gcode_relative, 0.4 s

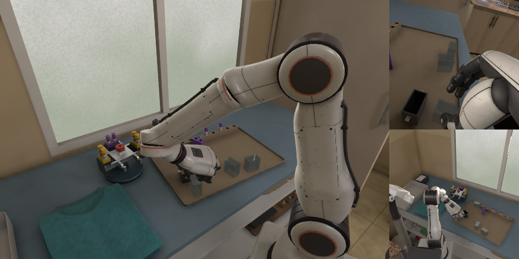R 456 -142 101, 21 -26 -94, -71 -71 4, 43, tips 21 34 177, 33 99 178, 9 99 178, -14 57 94, -30 56 84. Base. Camera 121 467 709, 42 -74 -52, -87 -50 1

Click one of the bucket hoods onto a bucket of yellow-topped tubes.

G91 G1 X0.4 Y-0.1 Z-8.1 A0.0 B0.0 C0.0 S43.4
